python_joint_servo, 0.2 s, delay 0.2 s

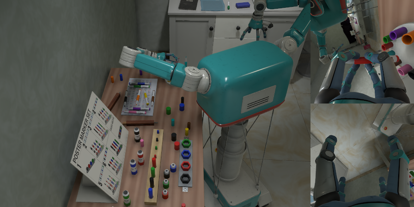R joints 137 91 -121 129 116 -78 -19, 342 -320 225, 0 0 -100, 31 95 0, 126, tips 0 -73 123, 72 0 123, 0 72 123, -72 0 123. L joints 93 68 -111 94 3 67 90, 407 172 156, -38 -86 -34, -31 47 -83, 19, tips 0 16 123, 16 0 122, 0 -17 122, -17 0 122. Torso joints 349. Base. Camera -950 879 1259, 68 -28 -68, -41 -91 -4
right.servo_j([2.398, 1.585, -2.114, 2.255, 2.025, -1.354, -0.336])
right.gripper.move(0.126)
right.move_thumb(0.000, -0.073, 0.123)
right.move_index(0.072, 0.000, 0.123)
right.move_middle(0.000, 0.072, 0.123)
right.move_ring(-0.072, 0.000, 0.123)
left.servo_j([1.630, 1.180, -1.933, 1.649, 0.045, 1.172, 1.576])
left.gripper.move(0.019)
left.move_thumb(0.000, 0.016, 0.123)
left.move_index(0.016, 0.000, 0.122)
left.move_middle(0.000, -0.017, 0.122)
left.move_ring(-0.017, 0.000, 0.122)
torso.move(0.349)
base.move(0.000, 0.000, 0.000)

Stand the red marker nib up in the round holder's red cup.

left.servo_j([1.486, 1.121, -1.832, 1.780, 0.346, 0.898, 1.628])
left.gripper.move(0.005)
left.move_thumb(0.000, 0.005, 0.117)
left.move_index(0.002, 0.000, 0.115)
left.move_middle(0.000, -0.002, 0.115)
left.move_ring(-0.002, 0.000, 0.115)
